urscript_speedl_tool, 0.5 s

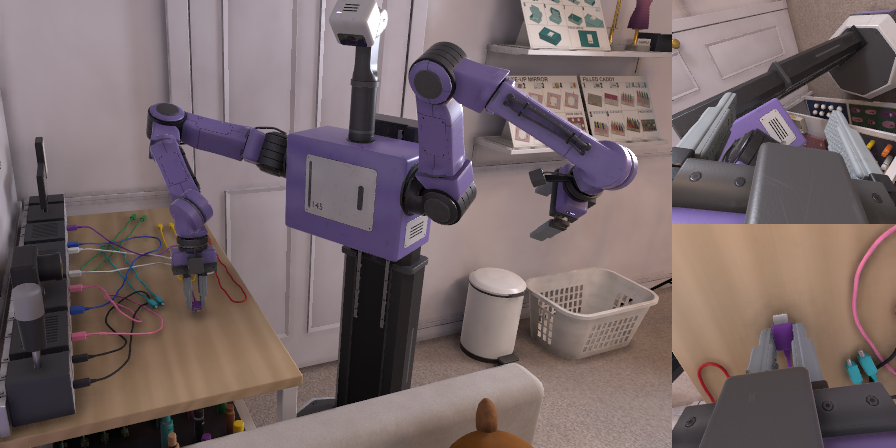R -283 642 1144, 5 99 -14, -94 0 -34, 20. L 439 371 1092, -18 67 72, -21 69 -70, 94. Base. Camera 675, 2 36 93, 100 -5 0

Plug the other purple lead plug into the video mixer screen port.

speedl(in_tool([-0.124, 0.084, -0.118, -0.07, 0.00, 0.50]), a=5) # right
rq_move(255) # right
speedl(in_tool([0.000, 0.000, 0.000, 0.00, 0.00, 0.00]), a=5) # left
rq_move(0) # left
set_base([0.000, 0.000, 0.000])
